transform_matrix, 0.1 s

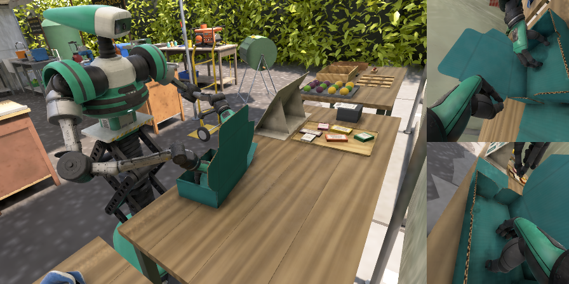R 479 -36 17, 1 0 -100, 46 89 1, 67, tips 16 5 124, 21 86 126, 4 87 125, -13 85 122, -28 89 109. L 519 160 130, 52 0 -85, -50 81 -31, 0, tips 15 -41 124, 17 -52 126, 6 -44 68, -10 -41 61, -22 -40 55. Base. Camera 944 -679 618, -49 74 -46, 86 51 -9
right matrix: -0.888 0.461 0.010 0.479 0.461 0.888 0.005 -0.036 -0.007 0.009 -1.000 0.017; gripper: 0.067; thumb: 0.016 0.005 0.124; index: 0.021 0.086 0.126; middle: 0.004 0.087 0.125; ring: -0.013 0.085 0.122; little: -0.028 0.089 0.109
left matrix: -0.688 -0.503 0.523 0.519 -0.590 0.808 0.002 0.160 -0.424 -0.307 -0.852 0.130; gripper: 0.000; thumb: 0.015 -0.041 0.124; index: 0.017 -0.052 0.126; middle: 0.006 -0.044 0.068; ring: -0.010 -0.041 0.061; little: -0.022 -0.040 0.055
base: 0.000 0.000 0.000

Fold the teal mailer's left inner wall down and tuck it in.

right matrix: -0.888 0.459 0.000 0.477 0.459 0.888 -0.008 -0.039 -0.004 -0.007 -1.000 0.006; gripper: 0.068; thumb: 0.016 0.005 0.125; middle: 0.003 0.091 0.126; ring: -0.013 0.086 0.122; little: -0.028 0.090 0.108
left matrix: -0.716 -0.449 0.535 0.514 -0.541 0.841 -0.020 0.170 -0.441 -0.304 -0.844 0.132; thumb: 0.015 -0.042 0.123; index: 0.017 -0.051 0.125; middle: 0.006 -0.044 0.069; ring: -0.010 -0.041 0.062; little: -0.021 -0.040 0.056
